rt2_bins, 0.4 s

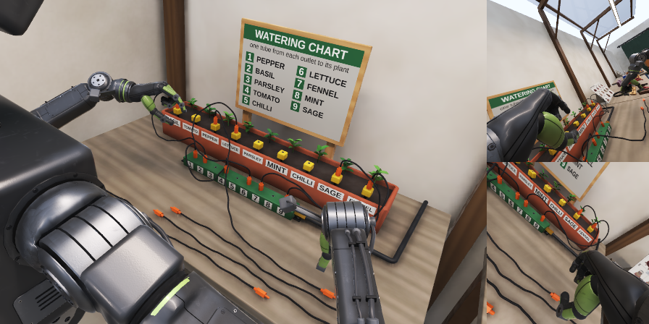R 439 -371 114, 0 1 -100, 99 13 0, 26, tips 16 18 106, 16 75 108, 6 44 75, -10 40 66, -21 39 60. L 502 140 253, 24 -73 -64, -44 51 -74, 22, tips 15 -21 124, 16 -73 126, 7 -43 74, -10 -40 66, -22 -39 60. Base. Camera -79 -469 664, 70 45 -56, 58 -81 8

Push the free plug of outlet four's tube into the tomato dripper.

0 116 107 85 125 126 124 185 128 128 128 128 128 128 128 128 128 128 128 128 128 128 128 128 128 128 128 128 128 196 128 128 128 128 128 128 128 128 128 128 128 128 128 128 128 128 128 128
